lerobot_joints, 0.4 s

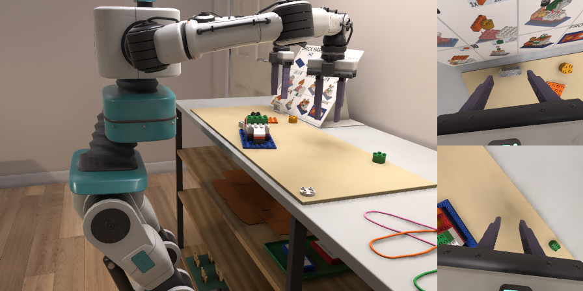R joints 101 22 -99 67 102 -89 3, 570 -145 951, 0 0 -100, 65 -76 0, 45. L joints 100 28 -101 49 101 -91 19, 618 285 945, 0 0 -100, -1 -100 0, 84. Torso joints 330. Base. Camera -67 -1140 1204, 28 91 -29, 96 -29 1
{"right_j1.pos": 101.3, "right_j2.pos": 22.2, "right_j3.pos": -99.5, "right_j4.pos": 67.1, "right_j5.pos": 101.6, "right_j6.pos": -89.1, "right_j7.pos": 3.0, "right_grip.pos": 35, "left_j1.pos": 99.5, "left_j2.pos": 27.9, "left_j3.pos": -101.2, "left_j4.pos": 48.7, "left_j5.pos": 100.8, "left_j6.pos": -90.7, "left_j7.pos": 19.2, "left_grip.pos": 65, "t1.pos": 330.2, "forward.pos": 0.0, "left.pos": 0.0, "turn_left.pos": 0.0}

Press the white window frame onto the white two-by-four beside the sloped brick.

{"right_j1.pos": 101.2, "right_j2.pos": 22.1, "right_j3.pos": -99.5, "right_j4.pos": 66.9, "right_j5.pos": 101.6, "right_j6.pos": -89.1, "right_j7.pos": 3.0, "right_grip.pos": 35, "left_j1.pos": 98.4, "left_j2.pos": 28.1, "left_j3.pos": -101.2, "left_j4.pos": 49.5, "left_j5.pos": 100.1, "left_j6.pos": -89.4, "left_j7.pos": 19.6, "left_grip.pos": 65, "t1.pos": 330.1, "forward.pos": -0.1, "left.pos": 0.0, "turn_left.pos": 0.0}
